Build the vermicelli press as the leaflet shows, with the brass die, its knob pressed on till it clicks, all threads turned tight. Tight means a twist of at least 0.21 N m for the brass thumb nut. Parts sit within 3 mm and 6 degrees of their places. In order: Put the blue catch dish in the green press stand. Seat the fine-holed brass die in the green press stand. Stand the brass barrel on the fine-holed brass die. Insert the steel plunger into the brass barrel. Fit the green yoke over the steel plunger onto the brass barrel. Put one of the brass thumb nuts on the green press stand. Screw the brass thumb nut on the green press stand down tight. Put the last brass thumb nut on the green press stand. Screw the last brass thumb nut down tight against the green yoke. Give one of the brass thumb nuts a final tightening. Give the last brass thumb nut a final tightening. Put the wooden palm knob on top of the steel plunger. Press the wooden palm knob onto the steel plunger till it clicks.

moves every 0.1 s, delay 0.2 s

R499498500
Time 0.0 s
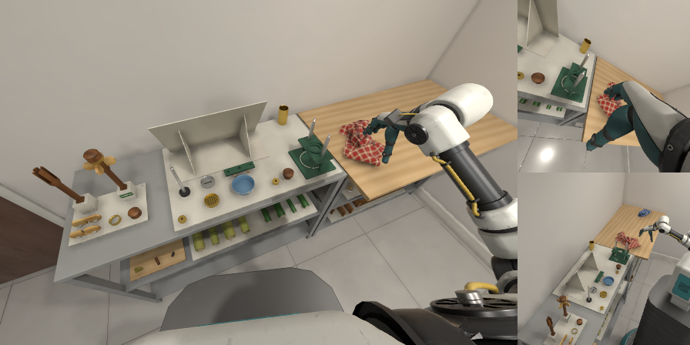C552 R583607359500600500491500600096t515488623i521606624m504606625r487607622l472604602e608591264

hold
Ri501500500r500489501l500498501
R498499500i502500500m501500500r500458494l502476507
Rm502500500r502436467l506446496
Rm502500500r503448447l507438468
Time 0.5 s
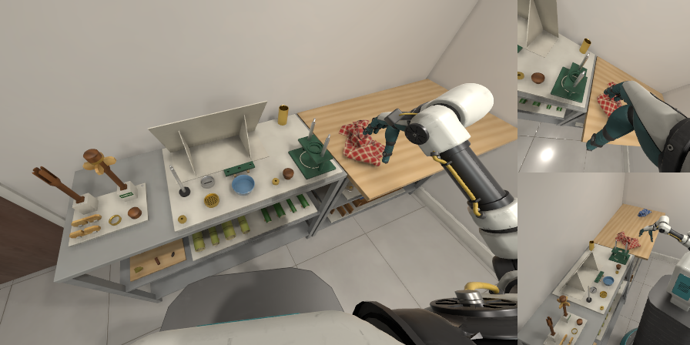C552 R583607359500600500491500600096t515488623i522605624m504606625r487600622l472603603e608591264

Ri501500500r502475456l504461454
Rl502488462
Rl500500484
Rr500501495l501500495
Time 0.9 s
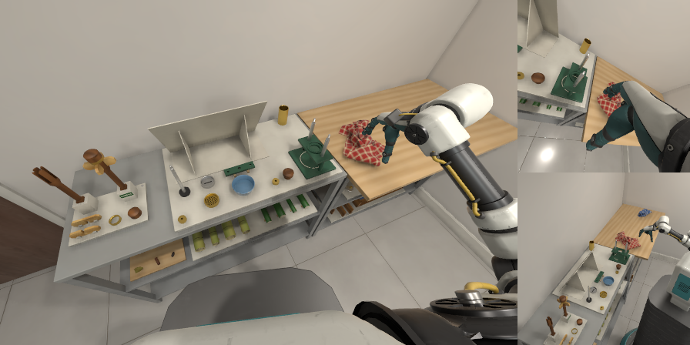C552 R583607359500600500491500600096t515488623i523605624m506606625r490539572l478538570e608591264

B500504504
B500514514
Rl500501499 B499527528
B497540542
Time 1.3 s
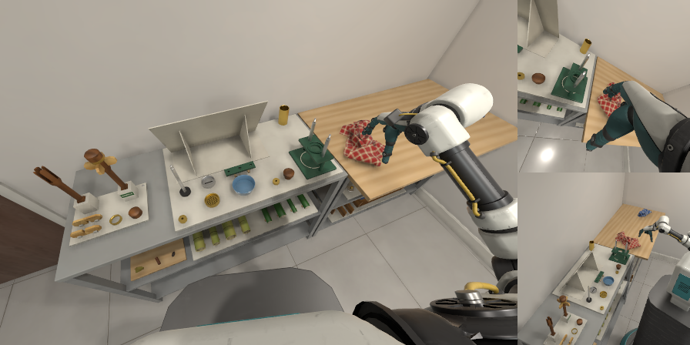C552 R583607359500600500491500600096t515488623i524605624m506606625r490540567l479538560e608591264

B496551553
B495560562
B495564566
B495564567
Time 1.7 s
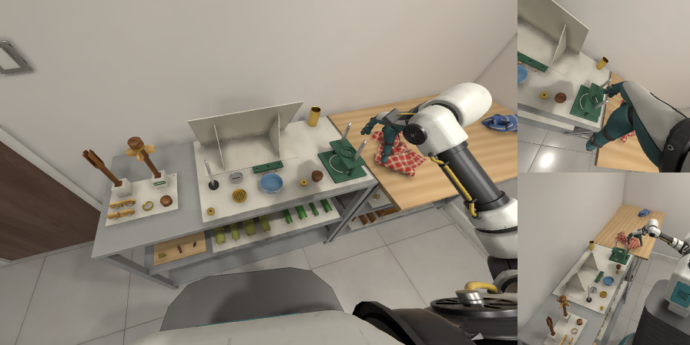C552 R581607358500600500491500600096t515488623i524605624m506606625r490540566l479539560e610592262

B495561564
B496555557
B497546548
B498535537
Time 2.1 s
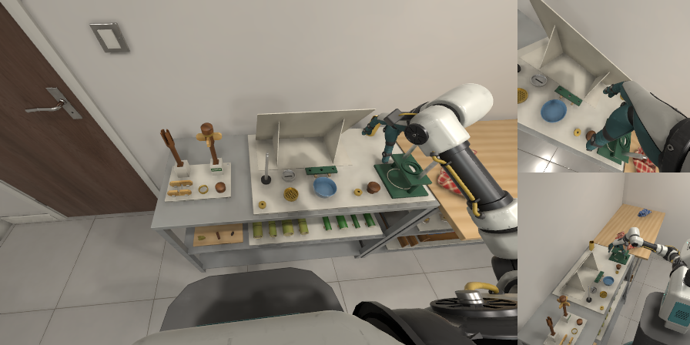C552 R584607358500600500491500600096t515488623i524605624m506606625r490540566l479539560e613591261

B498522523
hold
hold
hold
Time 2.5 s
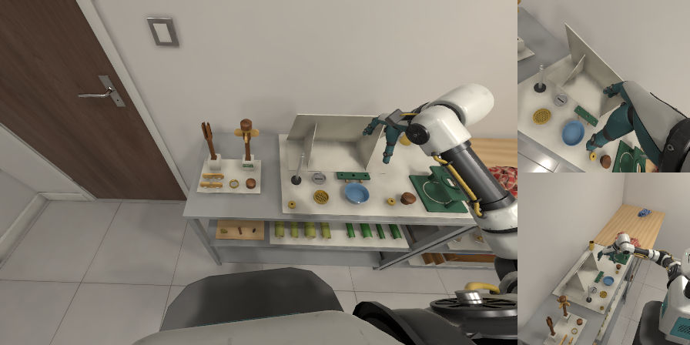C552 R585607359501600500491500600096t515488623i524605624m506606625r490540566l479539560e612590264

hold
hold
hold
hold
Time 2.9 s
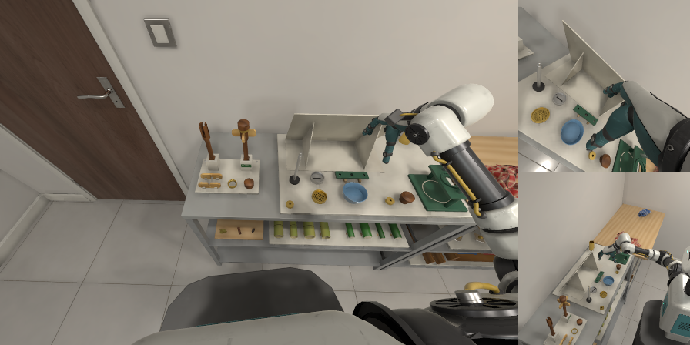C552 R583608359500600500491500600096t515488623i524605624m506606625r490540566l479539560e608590264

hold
hold
hold
R498496505500503500500
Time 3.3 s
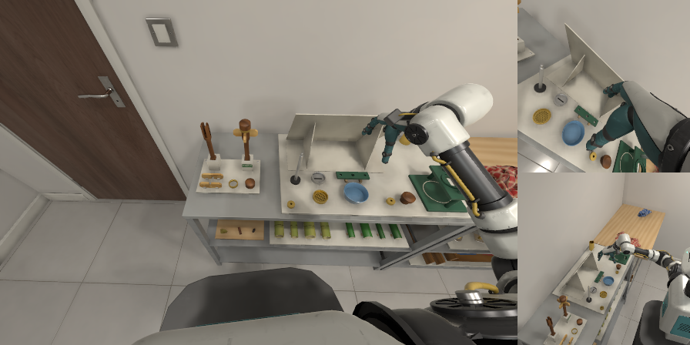C552 R583607359500600500491500600096t515488623i524605624m506606625r490540566l479539560e609591264

R496493510500506500500
R492490519500510500500
R490487526500513499500
R487485533500517499500
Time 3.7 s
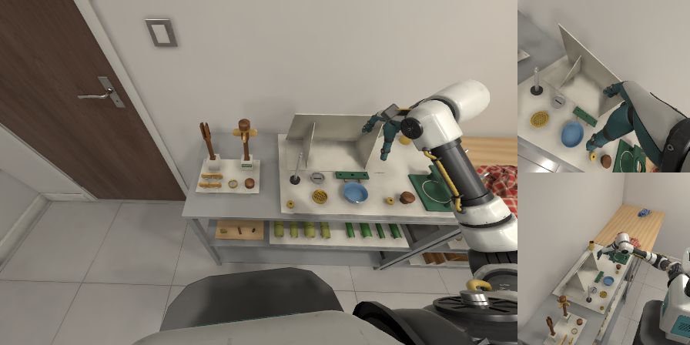C552 R583606361500600500496500600096t515488623i524605624m506606625r490540566l479539560e604596269

R485483538500519499500
R483485538500520500500
R482487535500520499500
R484491529500520499500
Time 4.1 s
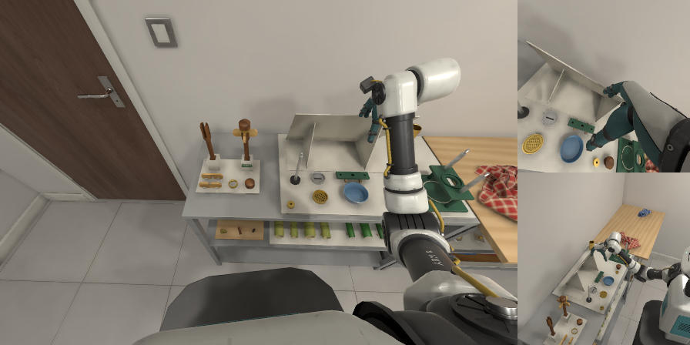C552 R578600375499600500520500598096t515488623i524605624m506606625r490540566l479539560e576608291

R486493523500520499500
R488495519500521499500
R488496516500520499500
R489497513500520499500
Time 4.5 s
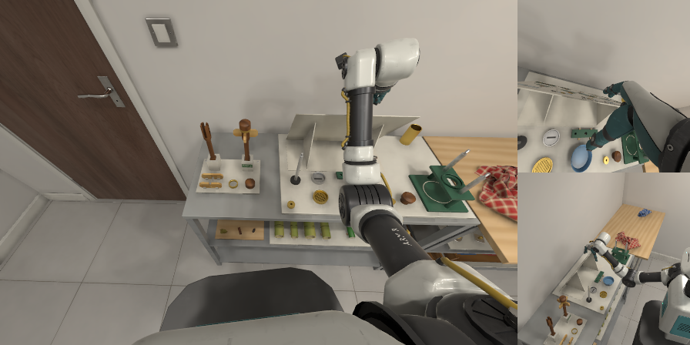C552 R573597386499600500546501589096t515488623i524605624m506606625r490540566l479539560e554603306

R490498511501520499500
R491498510501520499500
R491498510500520500500
R491497509500520500500
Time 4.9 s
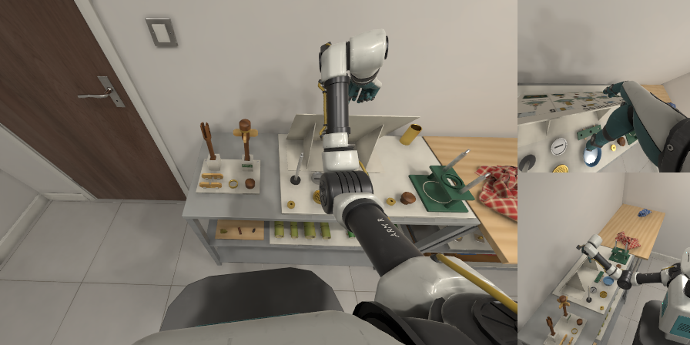C552 R569597392500600500569500572096t515488623i524605624m506606625r490540566l479539560e543598311

R491497509500520500500
R491498508500520499500
R491498508500520500500
R491498508500519500500
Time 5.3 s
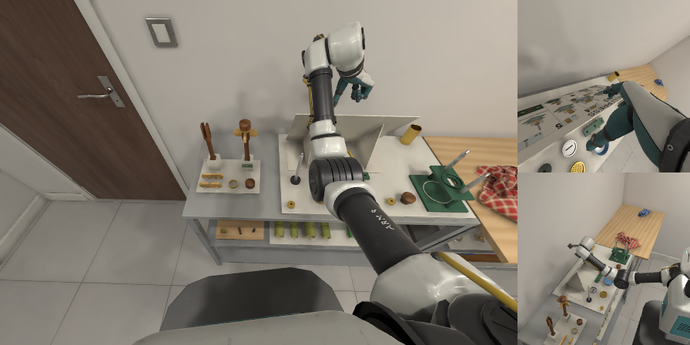C552 R566597396500600500586500550096t515488623i524605624m506606625r490540566l479539560e536591315

R492497508501518500500
R493498506501514500500
R494498503500510500500
R496498501500505500500
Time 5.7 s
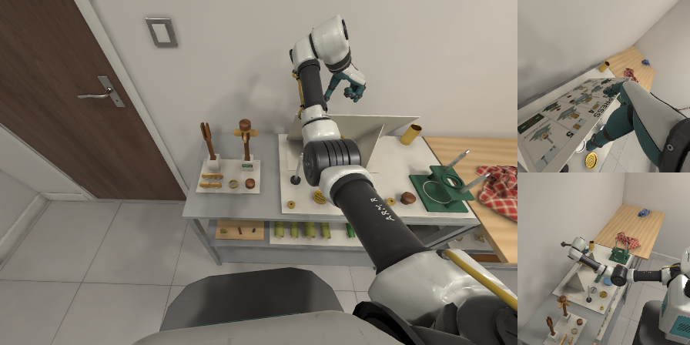C552 R563597400500600500597500526096t515488623i524605624m506606625r490540566l479539560e532581319

hold
hold
hold
hold
hold
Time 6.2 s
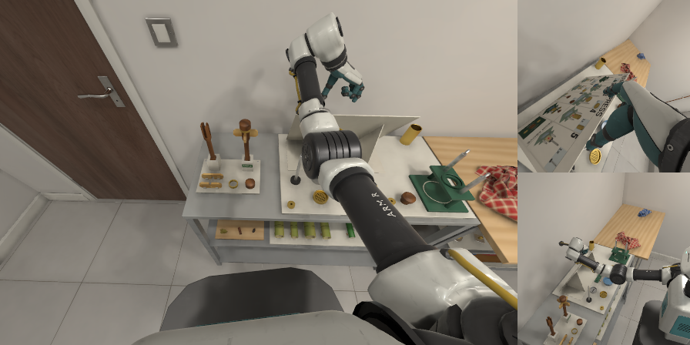C552 R562597401500600500598500520096t515488623i524605624m506606625r490540566l479539560e531577321

R498497498
hold
R498497498
hold
R499498498
hold
R503498497500499500500
R511498495500496500500
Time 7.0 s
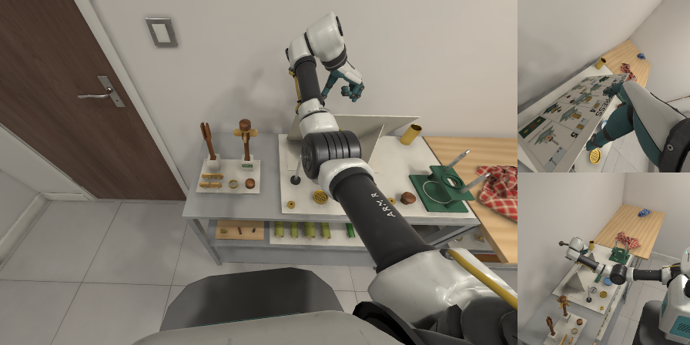C552 R562596401500600500598500520096t515488623i524605624m506606625r490540566l479539560e531577321

R524498492501493500500
R536498487502490500500
R547497482503488501500
R550498478503488501500
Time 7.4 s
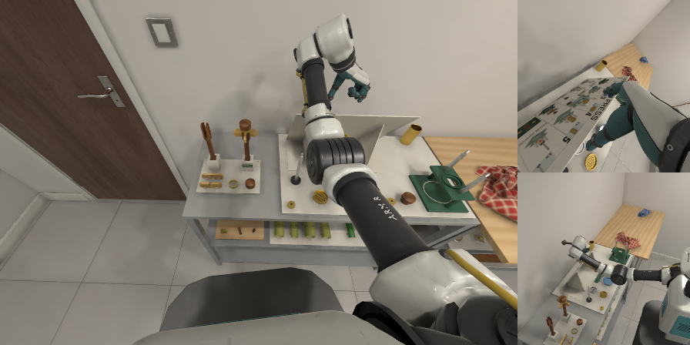C552 R568596399500600501596500526096t515488623i524605624m506606625r490540566l479539560e534580320

R551500474503490501500
R548503471504493501500
R544508466504497502500
R538515462505501502500
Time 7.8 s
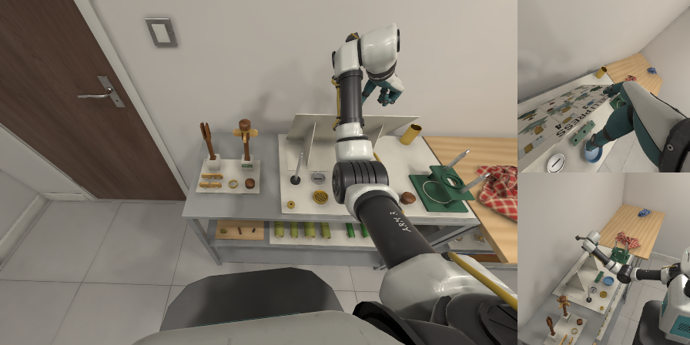C552 R588597390498600505591500541096t515488623i524605624m506606625r490540566l479539560e549592314

R528524461505504502500
R516534462505506502500
R503541467505507502500
R494547471505507502500
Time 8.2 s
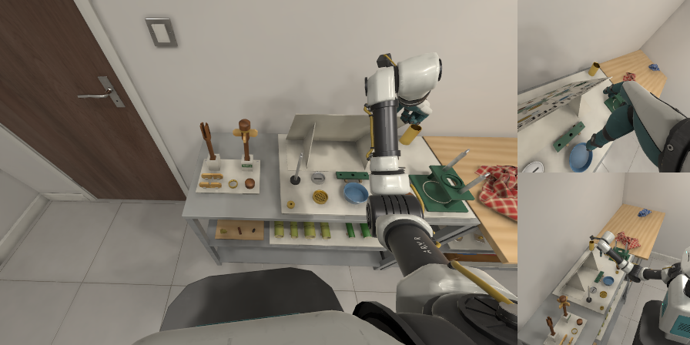C552 R602605376495599512592500539096t515488623i524605624m506606625r490540566l479539560e568604300

R488548476505506502500
R484549479504506502500
R482550480504505502500
R482550481504504501500
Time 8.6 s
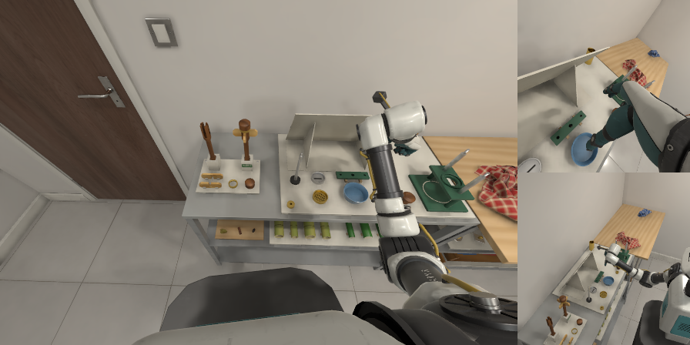C552 R600624366494598520595500531096t515488623i524605624m506606625r490540566l479539560e575616280

R483548481503503501500
R485545480503503501500
R488538482503503501500
R492525486502503500500
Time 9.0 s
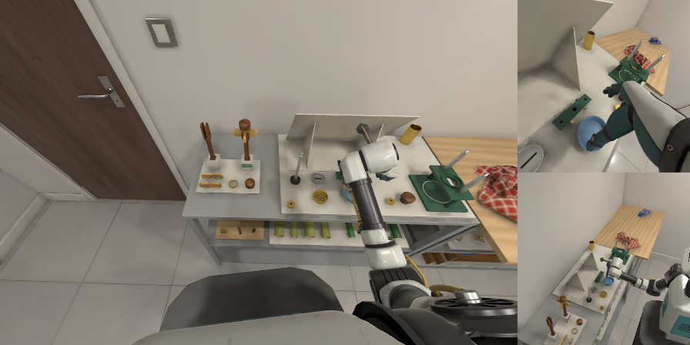C552 R593644358493597525597500525096t515488623i524605624m506606625r490540566l479539560e569626266

R495513492501502500500
R497505497
hold
hold
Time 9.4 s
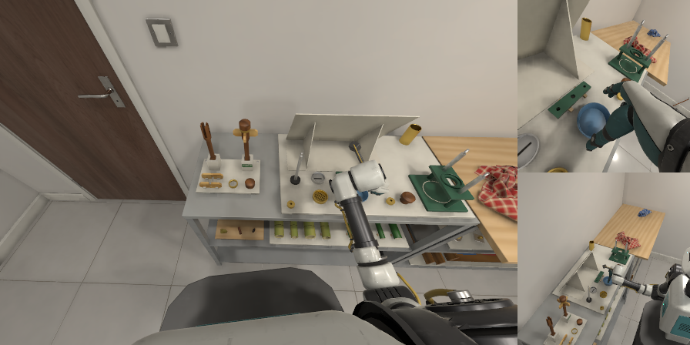C552 R590654354494596528598500522096t515488623i524605624m506606625r490540566l479539560e565630257

hold
hold
hold
R499498501
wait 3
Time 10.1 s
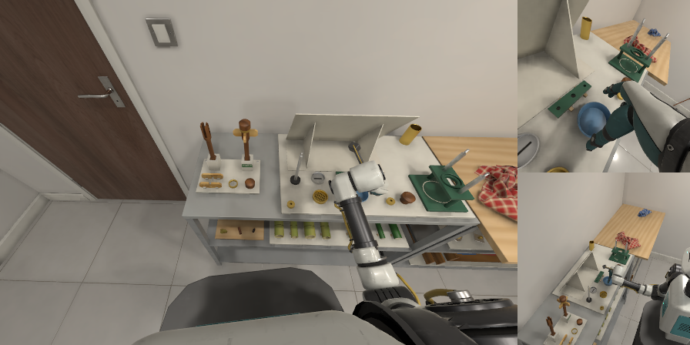C552 R590655354494596527598500522096t515488623i524605624m506606625r490540566l479539560e564630257

R500506500
R500515501501500500500
R499523500
R499524500
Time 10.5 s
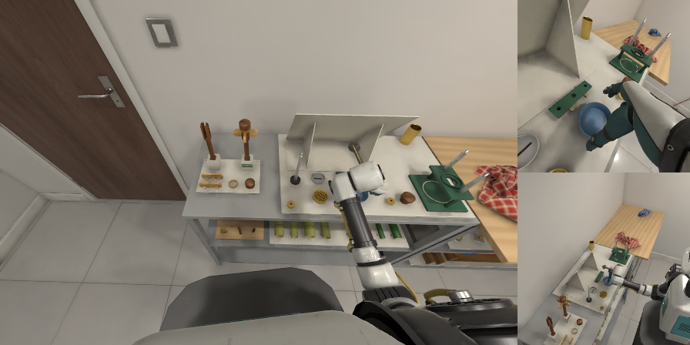C552 R590656354494596528598500522096t515488623i524605624m506606625r490540566l479539560e564630257

R499520500
R499515500
R499507500
hold
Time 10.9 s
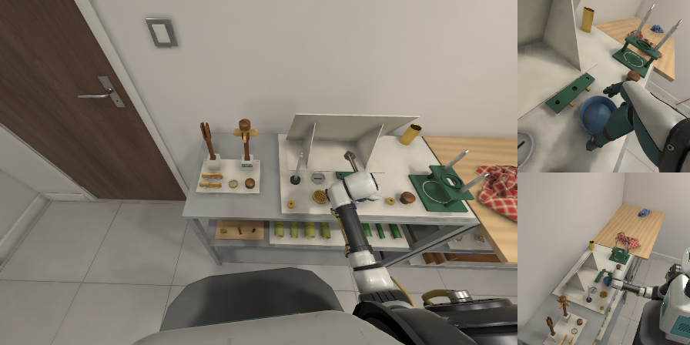C552 R590666354494596528598500522096t515488623i524605624m506606625r490540566l479539560e562631255

hold
Rt500505501i500493501m500494500
Rt500512501i500485501m500488500
Rt500512501i500486501m500488500
Rt500509500i500501500m500494500
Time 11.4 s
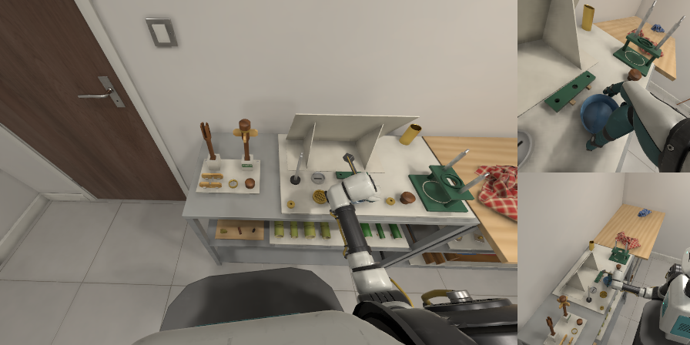C552 R590667354494596528598500522096t515489623i524604625m506605625r490540566l479539560e561631255

Rt500508502i500499501m500501500r500500499l500500499
Rt501515503i499492502m500497501r500500497l500500497
R499497499t501520503i499486502m500491500l501500497
R499492499r500500497
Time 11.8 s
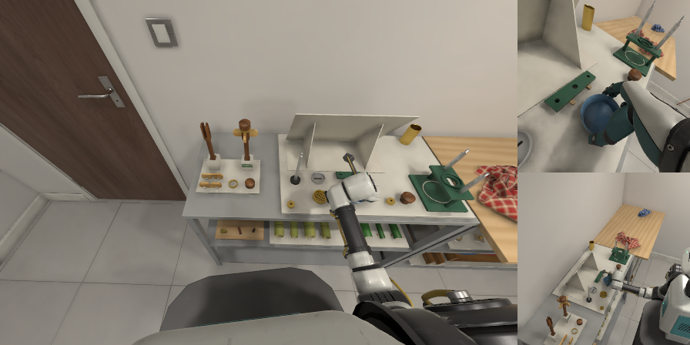C552 R590667354494596528598500522086t515497624i524599625m506597625r490540566l478539559e561631255

R499486500500499500500t501521500i499485501m500490499r500500497l501501498
R500475502500495500500t501521501l501501498
R501467503500490500500r500500497l500500498
R502461505500487500500i498487501r500500497l500500498
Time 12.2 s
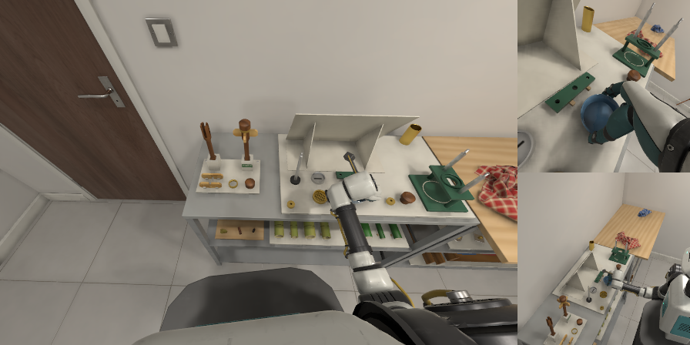C552 R590665354494596528597500522084t515498625i524597626m506596626r490540563l479540556e562631255

R503461506500487500500
R502468506500489500500m500492500r500501497l500501498
R501478504500492500500
R499489502
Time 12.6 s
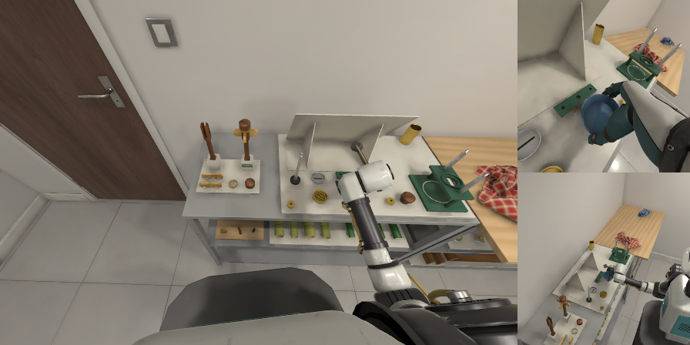C552 R591651356489596527593500537083t515497625i524596625m506595625r490540559l479540554e571627256

Rr500501499l500501498
R499498500
hold
Rr500501499
